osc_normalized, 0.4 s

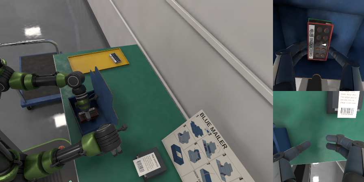R 410 -233 136, 25 -13 -96, 1 -99 13, 36, tips 0 -27 129, 12 26 131, -12 26 131. L 353 30 43, 4 0 -100, 6 -100 0, 52, tips 0 34 145, 12 -35 146, -12 -35 146. Base. Camera 251 -494 913, 40 50 -76, 88 -45 16

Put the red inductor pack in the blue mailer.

[0.000, 0.000, 0.000, 0.000, 0.000, 0.000, 0.43, 0.000, 0.000, 0.000, 0.000, 0.000, 0.000, 0.000, 0.000, 0.000, -0.016, 0.121, 0.347, 0.012, -0.042, 0.027, -0.03, 0.000, 0.071, 0.001, 0.000, -0.068, 0.001, 0.000, -0.068, 0.001, 0.000, 0.000, 0.000]
